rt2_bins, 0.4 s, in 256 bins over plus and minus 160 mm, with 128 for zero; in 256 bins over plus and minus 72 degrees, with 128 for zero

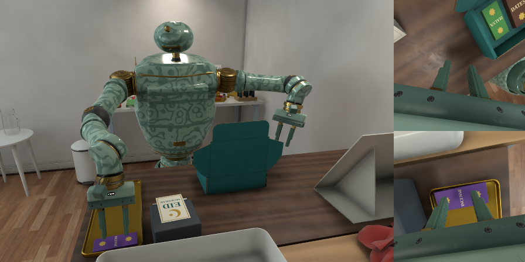R 740 -252 49, 26 0 -96, 6 -100 2, 43. L 479 354 140, 10 -26 -96, -71 -69 11, 32. Base. Camera 1308 -156 518, -92 19 -34, 21 98 0

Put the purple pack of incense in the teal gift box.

0 129 126 125 129 127 127 155 128 128 128 128 128 128 181 128 128 128
